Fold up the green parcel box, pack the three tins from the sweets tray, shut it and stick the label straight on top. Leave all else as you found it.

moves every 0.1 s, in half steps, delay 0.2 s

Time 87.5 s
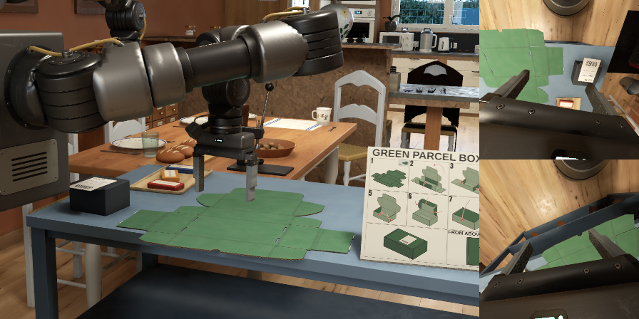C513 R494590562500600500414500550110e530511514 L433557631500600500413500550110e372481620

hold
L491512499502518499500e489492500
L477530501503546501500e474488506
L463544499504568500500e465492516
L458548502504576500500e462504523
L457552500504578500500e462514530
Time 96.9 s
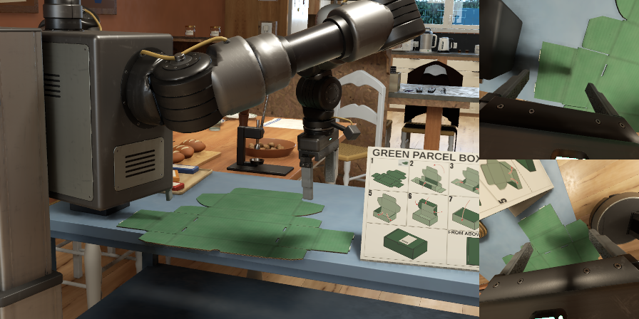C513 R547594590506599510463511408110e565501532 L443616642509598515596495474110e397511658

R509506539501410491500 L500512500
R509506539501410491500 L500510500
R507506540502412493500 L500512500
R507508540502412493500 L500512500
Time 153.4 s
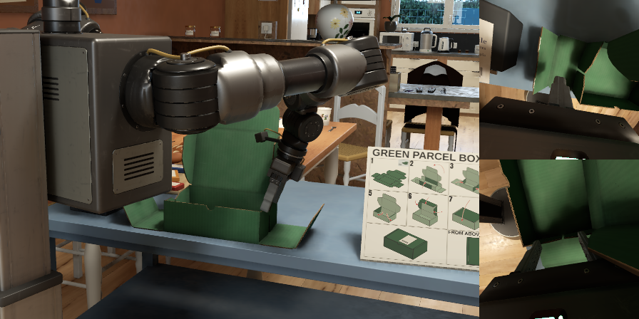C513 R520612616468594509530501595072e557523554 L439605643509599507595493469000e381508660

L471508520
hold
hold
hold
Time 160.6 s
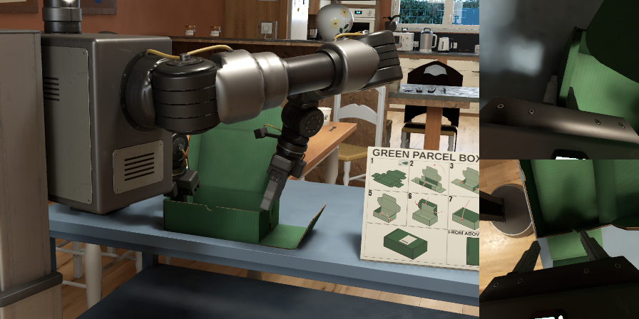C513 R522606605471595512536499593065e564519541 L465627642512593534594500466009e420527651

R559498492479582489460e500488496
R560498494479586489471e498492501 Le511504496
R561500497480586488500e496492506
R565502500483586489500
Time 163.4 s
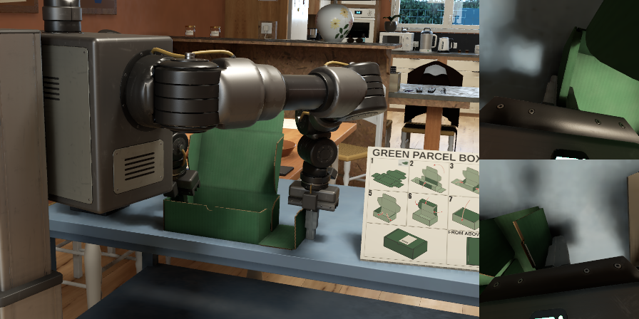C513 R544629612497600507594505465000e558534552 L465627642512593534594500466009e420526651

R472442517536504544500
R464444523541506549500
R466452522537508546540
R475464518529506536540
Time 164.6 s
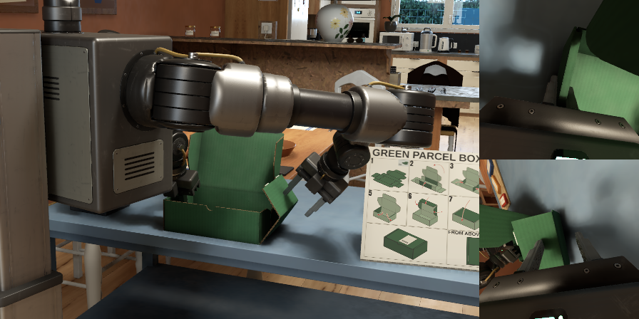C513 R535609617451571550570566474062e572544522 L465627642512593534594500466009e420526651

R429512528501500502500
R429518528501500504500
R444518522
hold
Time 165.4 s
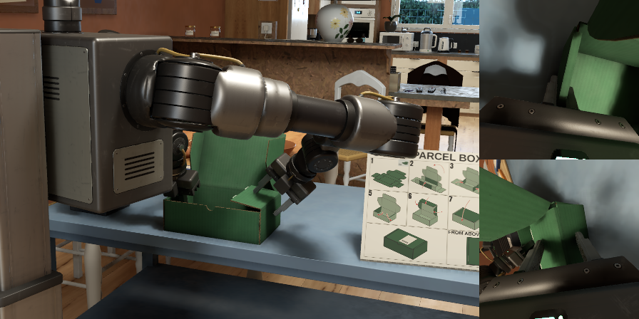C513 R518611624450570551569568474062e569549529 L465627642512594533594500466009e420526651

hold
hold
hold
hold
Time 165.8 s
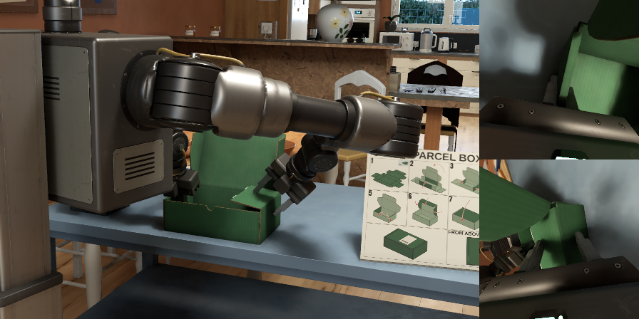C513 R518611624450570551569568474062e569549529 L465627642512594533594500466009e420526651

R493510505493498483500
R491516506486498465497e483456556
R490520506482498449500e472444577
R492520507481500447495
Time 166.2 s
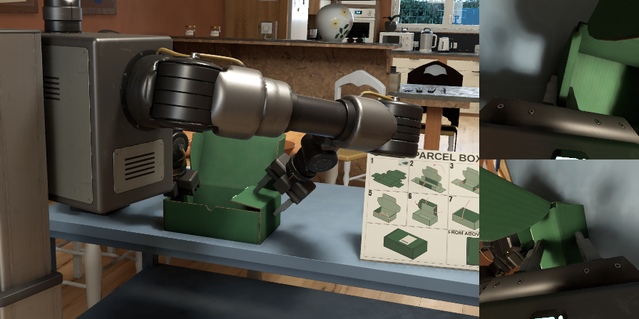C513 R518612624454574550573563473062e568545534 L465627642512594533594500466009e420526651

R493522505485500450500
R495524504488502453494
R499528503492502458500
R499530503494502464490
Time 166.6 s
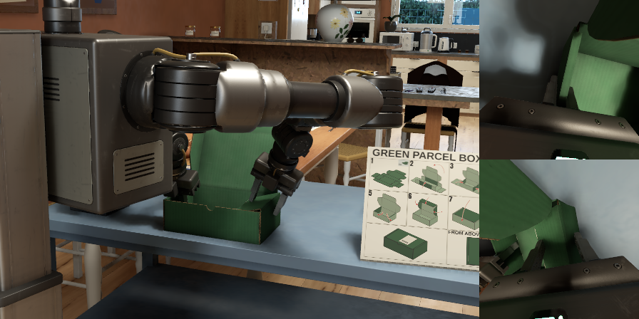C513 R518615624483590540589532468052e561536548 L465627642512593533594500466009e420526651

R503530503497500469492
R503530501501500476490
R506526500502500482490
R514520497503500486490
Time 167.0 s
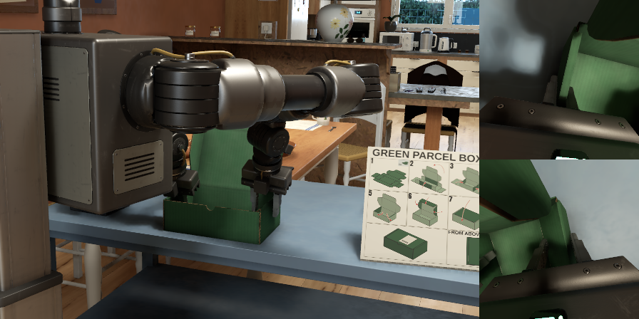C513 R518619624505593538594508466043e554535557 L465627642512593534594500467009e420526651

R516514498503500490481
R516512498502500493490
R519508499500502496482
R515506500499500498490
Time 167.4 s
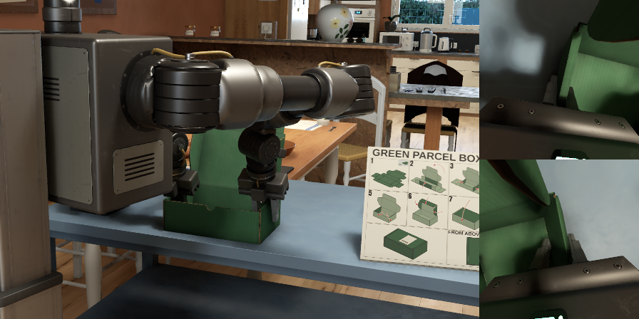C513 R520622623513591540594501466028e553536558 L465627642512593534594500467009e420526651

R517506500500502500483 L504512505
R511506500500500500500
L502512506
R503506503
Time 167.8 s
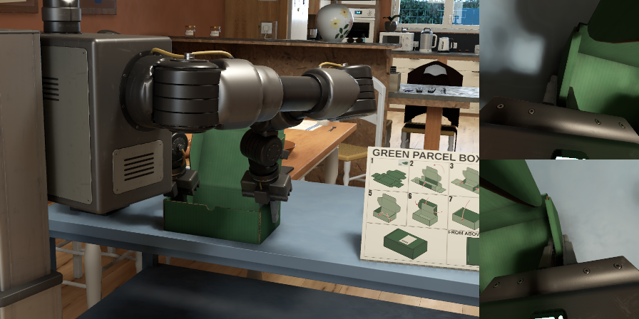C513 R522622623514591540594501466011e554536557 L465627642512593534594500467009e420526651

R503516503
R503530503
R503542503
R503548503497500499506 L502512506506500500507
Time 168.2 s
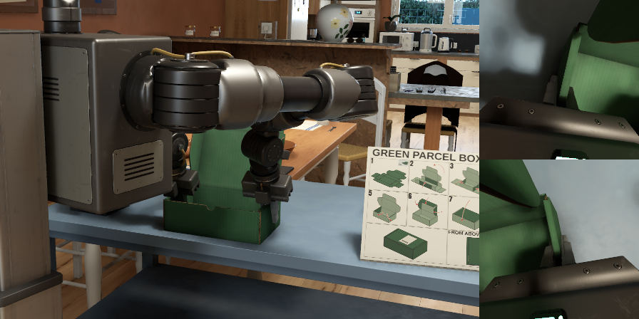C513 R522622623514590540594500466009e554537557 L465627642512593534594500467009e420527651

R503536503497500497500 L502512506508500503500
R505532502497500493500 L500512506509500507500
R508522503499500487500 L500512506510500509500
R509520505500500485500 L500514506511498511500
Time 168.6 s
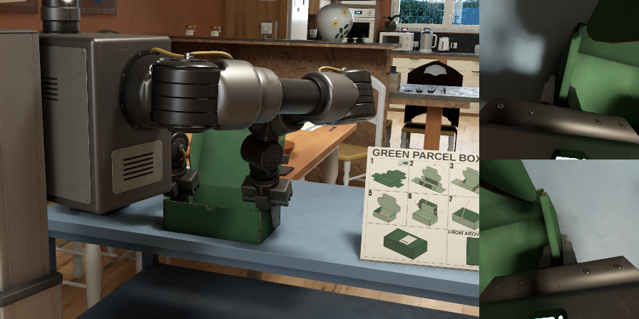C513 R522626622515591538594498466016e553539558 L465627642511593534594502466016e421526650

R507526506 L500522506
R507536506 L502530506
R507538506 L504532505507498502500
hold
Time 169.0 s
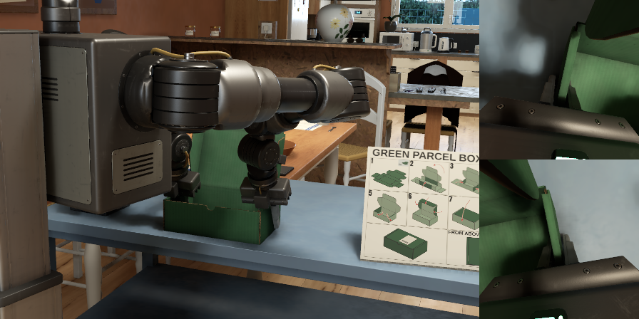C513 R522626622518592536595494468016e551538560 L464627642506593536594507465016e423527649

R507536506505506491500
hold
hold
hold
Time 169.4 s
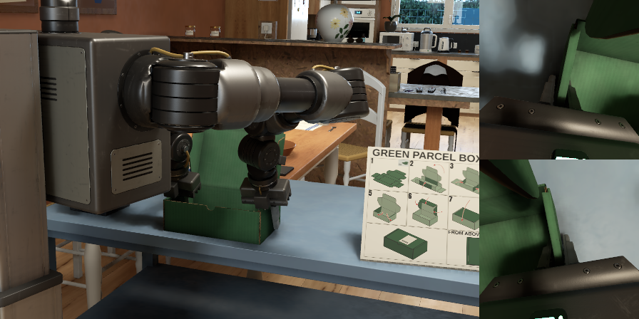C513 R522626622518592534595494469016e551538560 L465627642506594533593507465016e423527649

R506520509509506496500
R504508509511506502500
R504496509514506503500e512496487
R502488510513506506492
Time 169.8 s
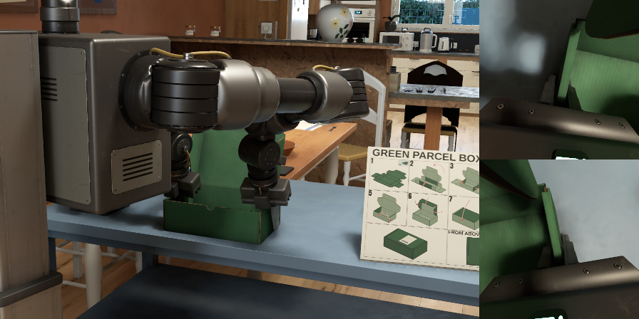C513 R522626622516593534595496468016e552538559 L465627642506594533593507464016e423527649

R504490509
L502526510
L504526509
L502526510
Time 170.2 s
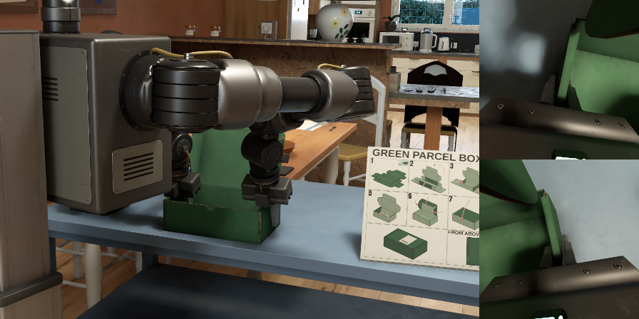C513 R522625622514591538594500466009e554537557 L465627642506594533593507464016e423527649

R500498506
R500500506
R500510506
R500522506
R500534506
R500544506
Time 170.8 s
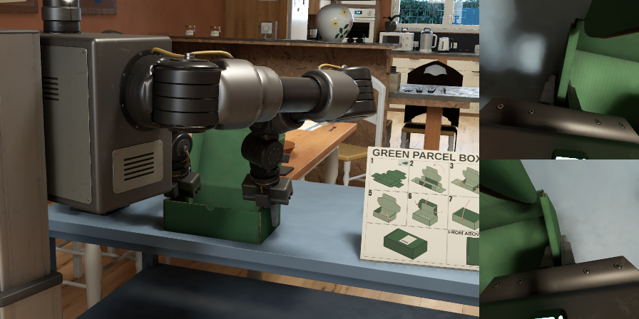C513 R522624623514591539594500466009e554538557 L465627642506594533593507464016e423527649

R501544504
R501542504
hold
hold
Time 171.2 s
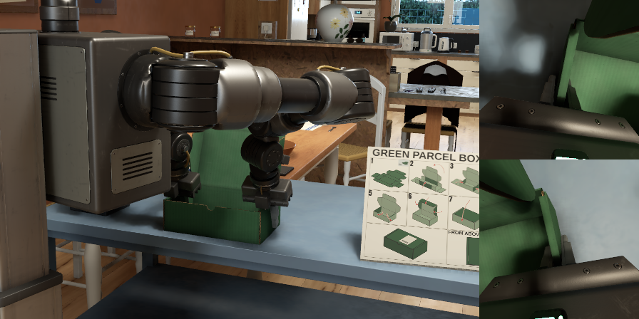C513 R522626623515591538594500465010e553538558 L465627642506594534593507464016e423527649

R502532506502500495504
R504528505501500491500
R505524507499500487500
R505520507500500485500
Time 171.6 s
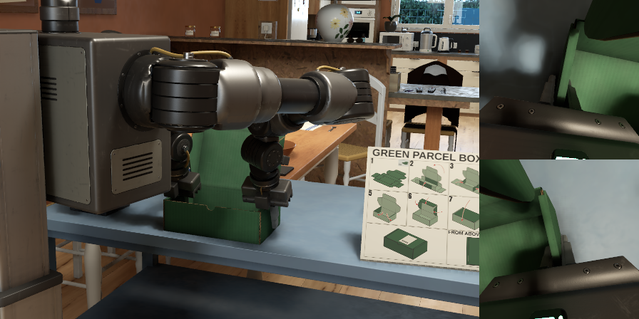C513 R522626622515592537594499466013e552538559 L465627642506594533593507464016e423527649

R504526509
R503534507
R503536507506504493500
hold
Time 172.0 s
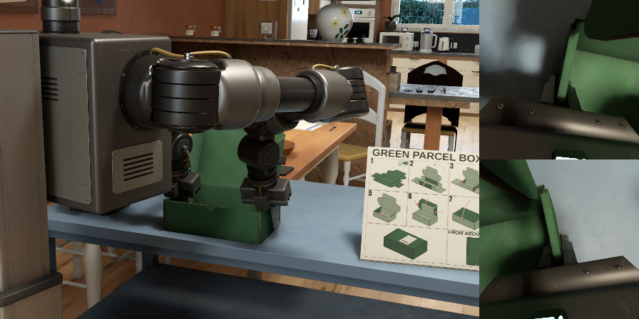C513 R523626622519592535594493468014e551538561 L465627642506594533593507464016e423527649

hold
hold
hold
R504532509510504492512 L504526509513496499510
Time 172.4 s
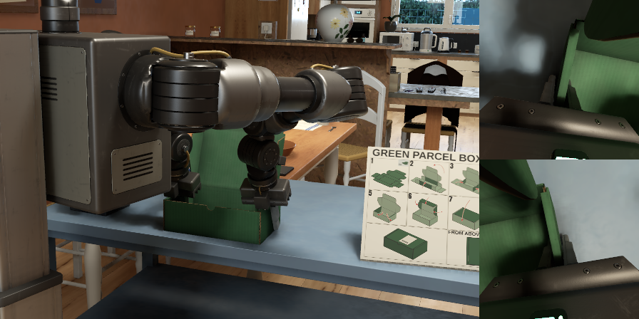C513 R522627622518592533594493468014e550538561 L465627642506594533593507464016e423527649

hold
hold
hold
R500510504512504497500 L502504506513496495500
R494470496513504506500 L502464499515496488500
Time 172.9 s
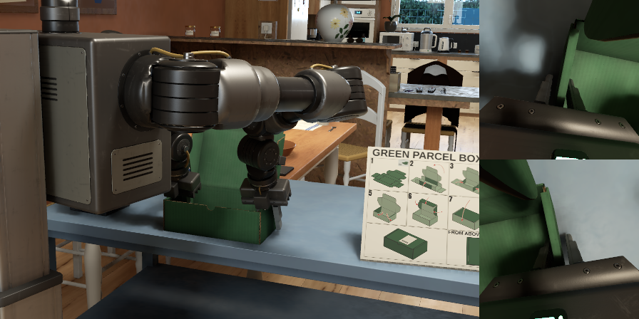C513 R523627622519592533594492468026e550538561 L465627642506594533593507464026e423527649

R491428482514504509500 L499422487515496483500e506432489
R488392468513504506500 L493390471511498485500e510390477
R486378458 L487380462e509376468
R488380468504500500500e504396483 L486382469e502372461
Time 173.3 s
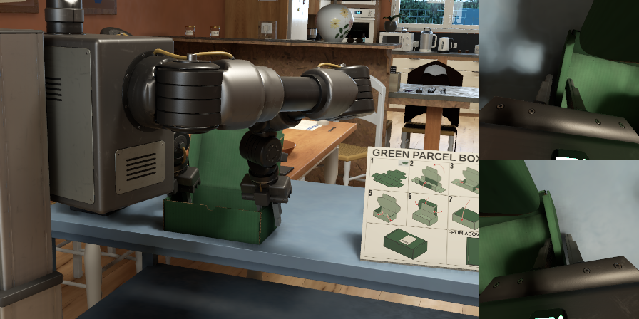C513 R522619620514592537594499467026e555531556 L465619641512592537594501466026e423516648

R495408483e497400488 L492408486503498501500e498392462
R498448494 L497448497e498432473
hold
R502500499
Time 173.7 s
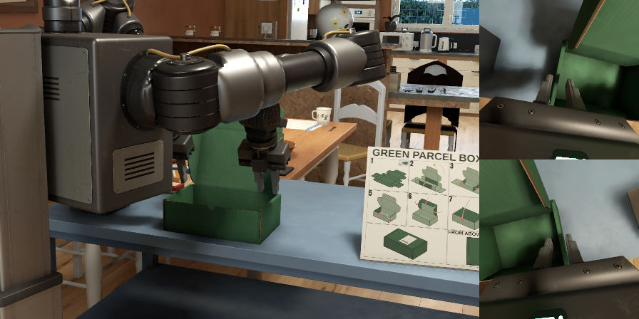C513 R519599615514591540594500466026e555515553 L463599635515591540594500466026e423496642

L500502500500500500500
hold
hold
hold
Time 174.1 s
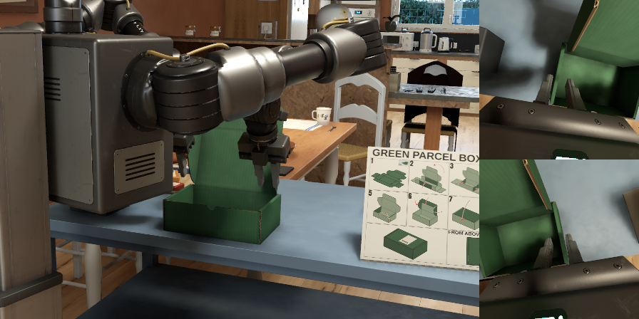C513 R519598615514591540594500466026e555514553 L463598635514591540594500467026e423495641

hold
R499500498
R497498497
hold
hold
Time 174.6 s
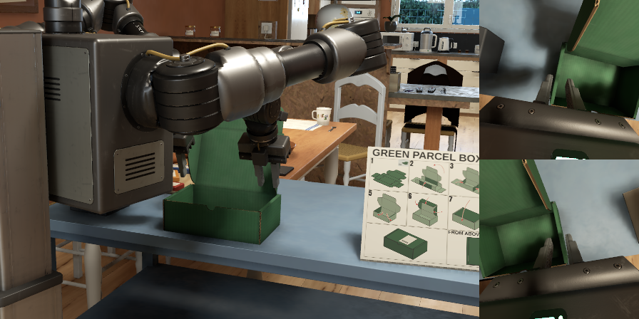C513 R519598614514591540594500466026e555514553 L463598635514591540594500466026e423495641

hold
hold
B500500497
B501500490
B502500482
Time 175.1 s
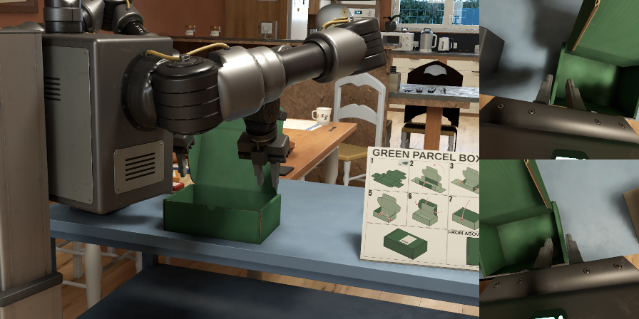C513 R519597614514591540594500466026e555514553 L463598635514591540594500466026e423496641

B503500473
R504502499 B503500466
B504500458
L501500497 B505500451
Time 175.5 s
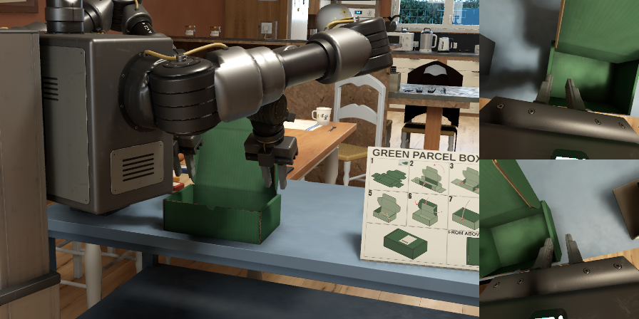C513 R526598608517591539592500460026e558514544 L472598633517591539592500460026e432496642

R501500497 B506500443
B506500438
B506500432
L501500497 B507499426
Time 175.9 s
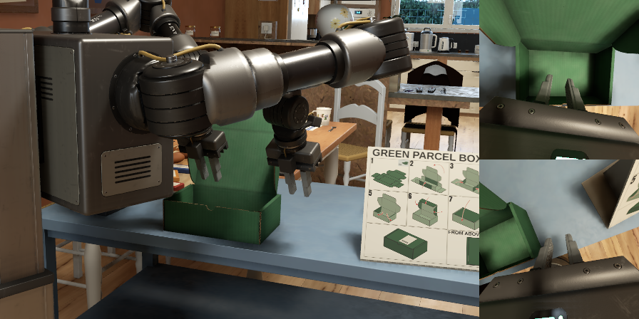C513 R541598591522591535584500446026e562514524 L490598625523591536584500446026e453496640

B508499423
L501500497500502500500 B508499420
B508499418
R499500498 B508499416
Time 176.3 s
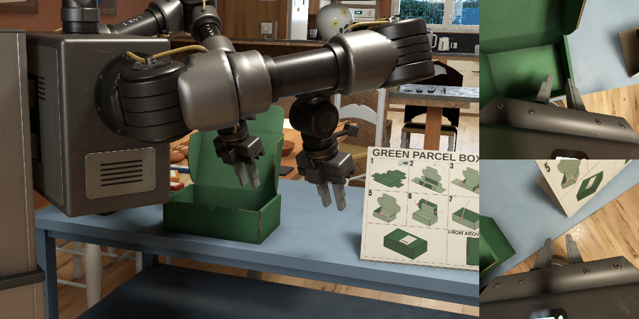C513 R556598565530591530570500429026e562514494 L515598608530591530570500429026e481496631

B508499413
R499498498500502500500 B508499413
B509499412
B509499414
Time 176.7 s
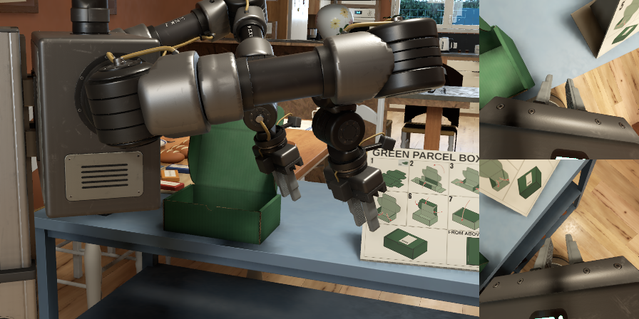C513 R566598532536591521550500414026e554514462 L536598584536591521550500413026e509496615

B508499416
B508499420
B508499423
B507499427
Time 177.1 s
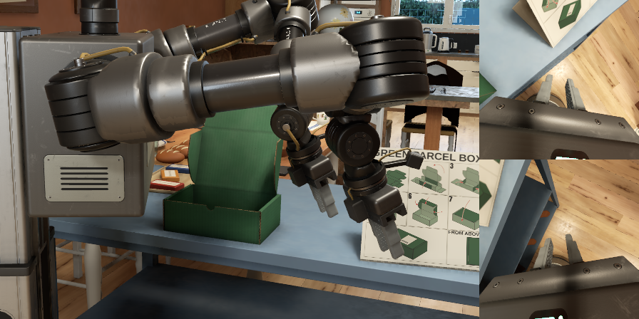C513 R567598498540591512527500404026e539514433 L552598556540591512527500404026e533496592

L501500502 B506499431
B506499437
B506499442
B505499449
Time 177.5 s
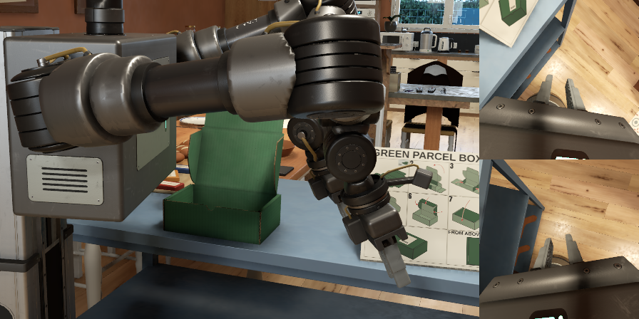C513 R562597471542591503507500400026e521514413 L558598530542591503507500400026e548496570

R501500502 L499500503 B504499456
B503499463
B502500471
R500500504 B502500479
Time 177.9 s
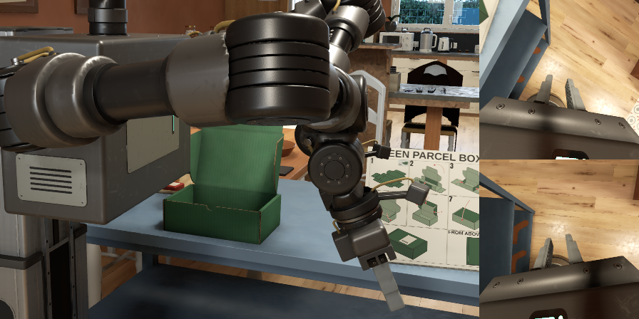C513 R556598454542591498494500400026e508514402 L560598514542591498494500400026e554496554

L501500502 B501500487
R501500504500498500500 L501500504500498500500
B494500501
B486499506
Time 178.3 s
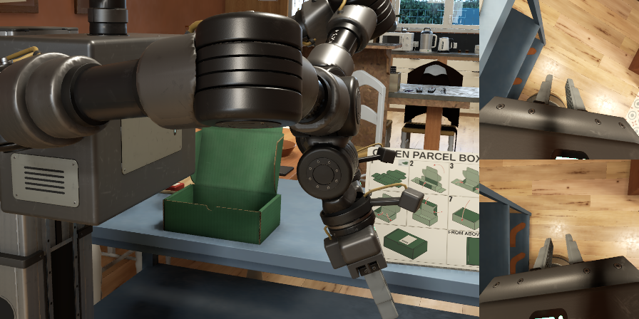C513 R554598449542591496490500400026e503514399 L560598508542591496490500400026e556496549

B477499509
B468499510
B459499511
B453499515
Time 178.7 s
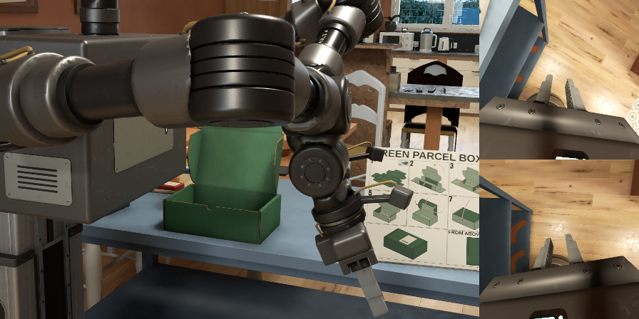C513 R548598455542591498494501400026e499514404 L553598515542591498494500400026e547496556

B446499518
B441499521
R499498503 B435499523
B431499526
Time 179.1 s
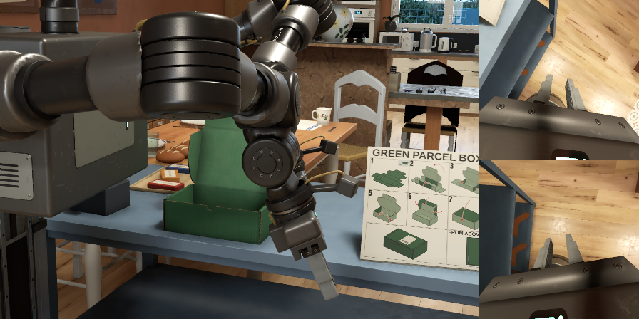C513 R531598468542591500499500400026e485514414 L532598528542591500499500400026e524496568

B428498527
L496498501 B428498528
B425498529
B427498527
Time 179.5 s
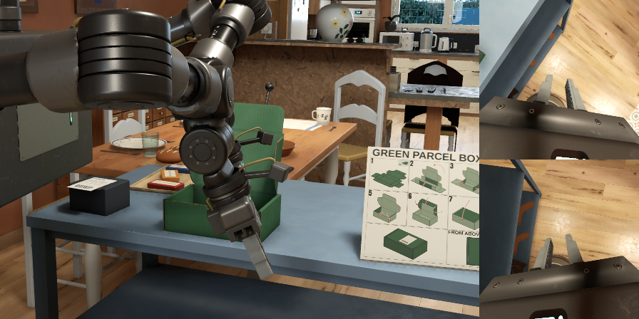C513 R507597485542591504507500400026e465514427 L503598545542591503508500400026e492496584

B429498527
B433499526
B437499524
B440499523
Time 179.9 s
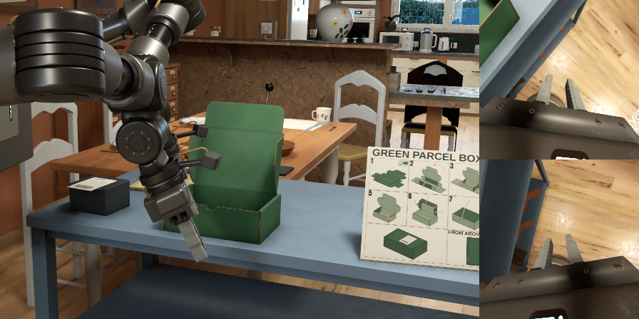C513 R481597500542591507515500401026e445514439 L472598559542591507515500401026e459496597

R502502499 B446499522
B454499518
L501500497 B462499515
R506504498 B469500511
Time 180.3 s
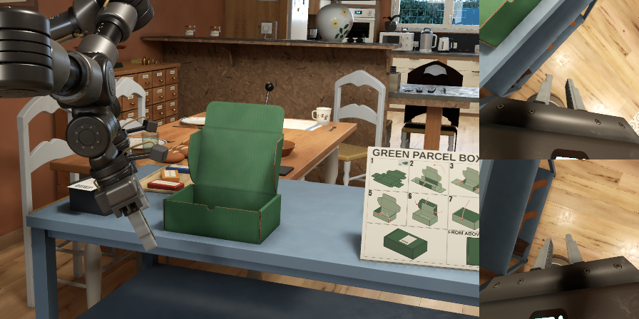C513 R461597510541591509521500402026e429514447 L448598569541591509522500402026e433496606

B479500507
B487500505
B497500506
B509500511
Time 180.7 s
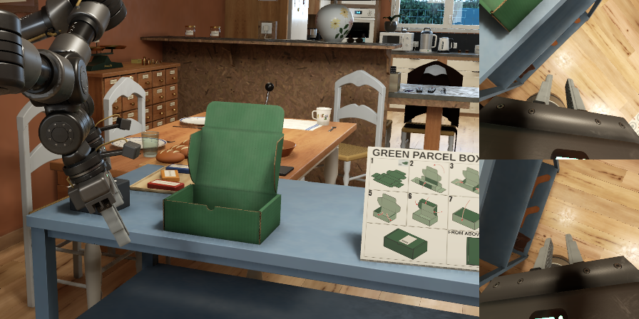C513 R452597513541591510524500403026e421514449 L438598571541591510524500403026e422496608

B523500523
L506504504 B535501537
R508504503 B546502549
R505502507 B556503557
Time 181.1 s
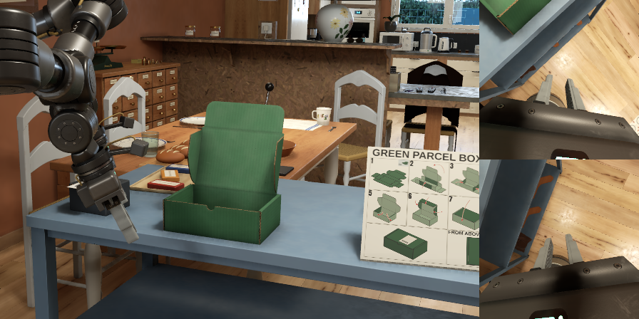C513 R461597519541591513528501404026e433514454 L444597577541590512529500404026e426496613

B563504561
B566504564
B566504563
B565504562
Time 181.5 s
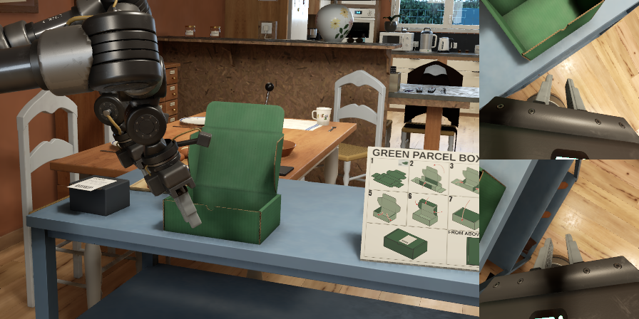C513 R488598547537591519544501410026e471514478 L462598601538591519544500410026e437496633

B560504557
B551503548
B542502537
B530501526
